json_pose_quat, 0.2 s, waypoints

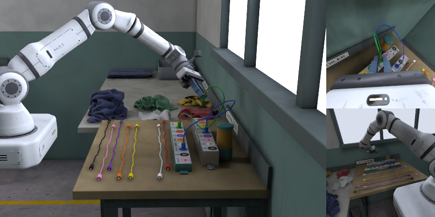R 735 183 1059, 44 -69 -58, -63 -69 35, 13. Camera 532 -1305 1420, 3 96 -27, 100 -3 0
{"arm": {"position": [0.735, 0.183, 1.059], "rotation": [0.303, 0.854, -0.247, 0.344], "gripper": 0.013}}

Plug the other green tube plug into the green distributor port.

{"arm": {"position": [0.739, 0.190, 1.007], "rotation": [0.283, 0.798, -0.356, 0.396], "gripper": 0.000}}
